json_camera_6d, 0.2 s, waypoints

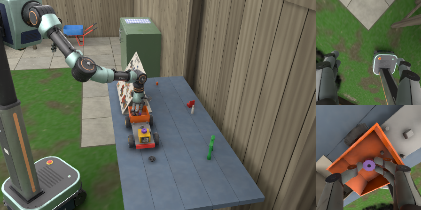R -112 48 1673, -3 86 51, -42 45 -78, 26, tips 0 -21 145, 12 21 146, -12 22 146. L -755 -405 2183, -4 86 51, 79 34 -51, 126, tips 0 75 145, 12 -74 147, -12 -74 147. Base. Camera 1778, 4 -86 -51
{"right": {"position": [-0.112, 0.048, 1.673], "rotation": [0.906, 0.241, -0.349, -0.423, 0.453, -0.785], "gripper": 0.026, "thumb": [0.000, -0.021, 0.145], "index": [0.012, 0.021, 0.146], "middle": [-0.012, 0.022, 0.146]}, "left": {"position": [-0.755, -0.405, 2.183], "rotation": [0.607, -0.382, 0.697, 0.794, 0.336, -0.507], "gripper": 0.126, "thumb": [0.000, 0.075, 0.145], "index": [0.012, -0.074, 0.147], "middle": [-0.012, -0.074, 0.147]}, "base": [0.000, 0.000, 0.000]}

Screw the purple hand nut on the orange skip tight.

{"right": {"position": [-0.113, 0.045, 1.671], "rotation": [0.995, -0.022, 0.100, 0.097, 0.515, -0.852], "gripper": 0.033, "thumb": [0.000, -0.026, 0.145], "index": [0.012, 0.024, 0.146], "middle": [-0.012, 0.024, 0.146]}, "left": {"position": [-0.756, -0.405, 2.183], "rotation": [0.607, -0.381, 0.698, 0.794, 0.336, -0.507], "gripper": 0.126, "thumb": [0.000, 0.075, 0.145], "index": [0.012, -0.074, 0.147], "middle": [-0.012, -0.074, 0.147]}, "base": [0.000, 0.000, 0.000]}
